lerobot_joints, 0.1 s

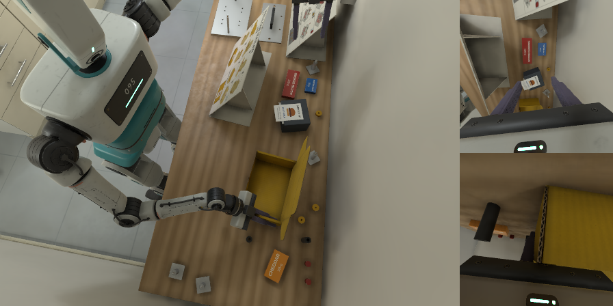R joints 24 15 -34 84 -4 -49 37, 661 -150 812, 82 6 -57, -7 100 0, 9. L joints 118 58 -106 60 109 -92 -72, 551 459 1113, 19 -19 -96, 95 28 13, 80. Torso joints 388. Base. Camera 573 -269 1815, -16 30 -94, 93 37 -4
{"right_j1.pos": 24.3, "right_j2.pos": 15.4, "right_j3.pos": -34.3, "right_j4.pos": 84.2, "right_j5.pos": -3.9, "right_j6.pos": -48.9, "right_j7.pos": 37.0, "right_grip.pos": 7, "left_j1.pos": 117.5, "left_j2.pos": 58.0, "left_j3.pos": -106.4, "left_j4.pos": 60.4, "left_j5.pos": 109.4, "left_j6.pos": -92.2, "left_j7.pos": -71.8, "left_grip.pos": 62, "t1.pos": 387.9, "forward.pos": 0.0, "left.pos": 0.0, "turn_left.pos": 0.0}

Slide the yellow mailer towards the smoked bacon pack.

{"right_j1.pos": 23.3, "right_j2.pos": 15.3, "right_j3.pos": -34.2, "right_j4.pos": 84.1, "right_j5.pos": -5.6, "right_j6.pos": -47.1, "right_j7.pos": 37.8, "right_grip.pos": 6, "left_j1.pos": 117.5, "left_j2.pos": 58.0, "left_j3.pos": -106.4, "left_j4.pos": 60.4, "left_j5.pos": 109.4, "left_j6.pos": -92.2, "left_j7.pos": -71.8, "left_grip.pos": 62, "t1.pos": 387.7, "forward.pos": 0.0, "left.pos": 0.0, "turn_left.pos": 0.0}
